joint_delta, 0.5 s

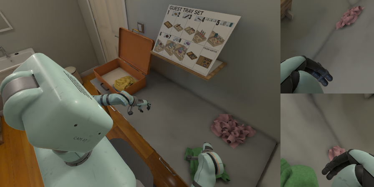R joints 7 16 -7 119 44 -93 25, 438 -212 106, 10 -6 -99, 94 32 8, 30, tips 12 18 104, 17 60 105, 3 60 105. L joints 12 49 -28 130 47 -78 56, 399 197 132, 13 -4 -99, -93 34 -13, 30, tips 13 -18 104, 18 -60 105, 3 -60 105. Torso joints 326. Base. Camera 62 -204 836, 42 55 -72, 75 -66 -7

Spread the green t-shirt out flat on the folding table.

R475515709428686522125501t500500500i500500500m500500500 L499500499498499502499501t500501500i500500500m500500500 B500500500
